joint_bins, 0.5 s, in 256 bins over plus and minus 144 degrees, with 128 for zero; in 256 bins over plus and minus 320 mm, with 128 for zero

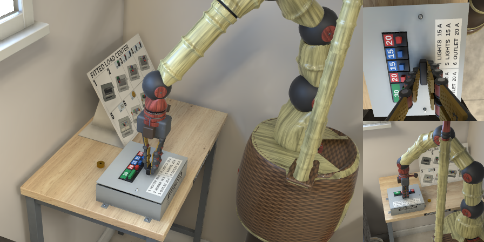R joints -44 8 35 98 0 39 -53, 402 353 100, 0 0 -100, -99 -11 0, 13. Torso joints 266. Camera -97 1357 975, 32 -78 -53, -90 -43 10

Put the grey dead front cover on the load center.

128 129 128 128 128 127 128 0 128
